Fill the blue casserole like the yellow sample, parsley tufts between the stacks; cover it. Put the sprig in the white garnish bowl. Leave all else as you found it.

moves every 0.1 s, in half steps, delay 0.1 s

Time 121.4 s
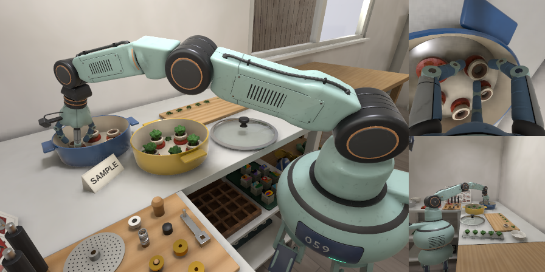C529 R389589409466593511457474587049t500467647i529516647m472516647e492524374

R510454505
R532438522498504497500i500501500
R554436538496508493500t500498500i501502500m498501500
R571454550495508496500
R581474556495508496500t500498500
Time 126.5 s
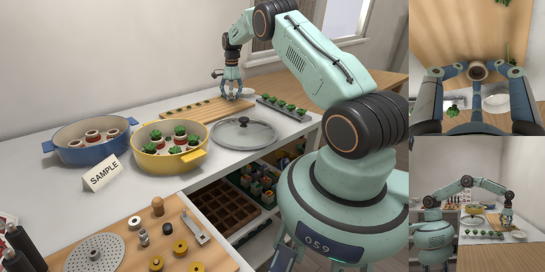C529 R528590509500600500512500599041t500473647i525514648m475514647e549505427

Rt500505497i491495496m509494496
Rm508495497
Rt500505498
R499490498
R498470497500502500500
R485448488501504502500
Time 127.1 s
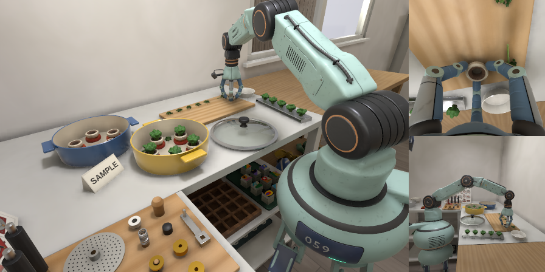C529 R528588508500600500513500599039t500473646i523513646m476514646e549504427

R466434471499506503500
R446436453498508501500
R431456441498508501500
R422474433497508502500
R419486430497510502500
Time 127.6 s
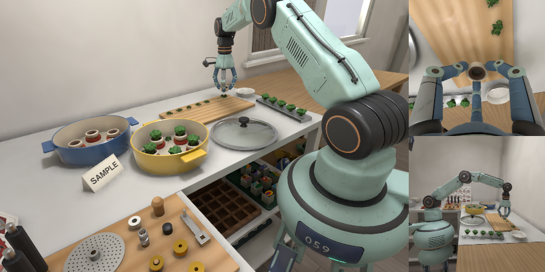C529 R517575499499600499518501598039t500473646i523513646m476514646e545496418

R419494430498512504500
R418498431498512504500
R419500432497510502500
R418500431496512505500
R419500430496512505500
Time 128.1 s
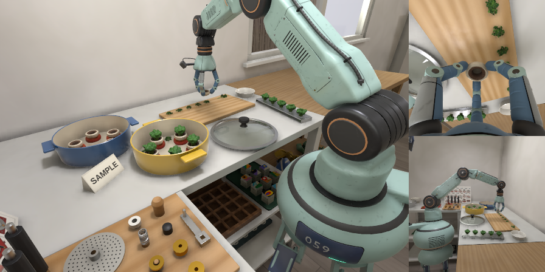C529 R495573479497600498528503596038t500473646i523513646m476514646e535489406

R418500428495512503500
R418502431497512502500
R418500431498512504500
R417498429496514505500
R420500431495514503500
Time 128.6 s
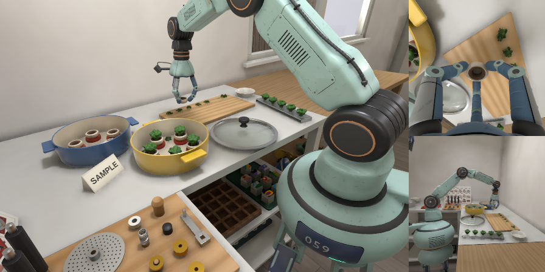C529 R472573460493600495539507592038t500473646i523513646m476514646e527488395

R420500431495512503500
R420500431496512505500
R418500431498512504500
R418500431497512502500
R419502430495512503500
